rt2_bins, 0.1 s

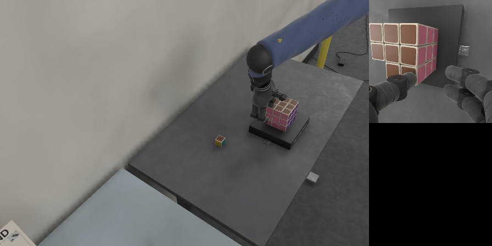R 760 -246 143, 8 -36 -93, -19 91 -37, 41, tips 0 -32 177, 15 31 178, -15 31 178. Base. Camera 199 556 1013, 59 -41 -70, -64 -77 -8

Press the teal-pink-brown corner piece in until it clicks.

0 131 132 133 128 128 128 177 128 127 128 128 128 128 128 128 128 128 128 128
